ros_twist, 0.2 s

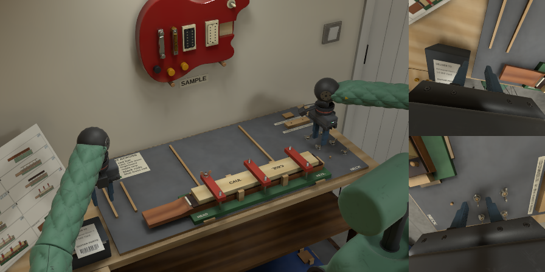R 725 -332 58, 0 0 -100, 100 1 0, 40. L 677 507 134, 0 0 -100, -1 -100 0, 38. Base. Camera -478 721 1150, 74 -35 -57, -44 -90 -1

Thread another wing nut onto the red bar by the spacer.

right_twist: {linear: {x: 0.002, y: -0.008, z: -0.001}, angular: {x: 0.02, y: 0.01, z: -0.07}}
right_gripper: {position: 0.040}
left_twist: {linear: {x: 0.001, y: 0.003, z: -0.002}, angular: {x: 0.00, y: 0.00, z: 0.00}}
left_gripper: {position: 0.038}
cmd_vel: {linear: {x: 0.000, y: 0.000}, angular: {z: 0.00}}
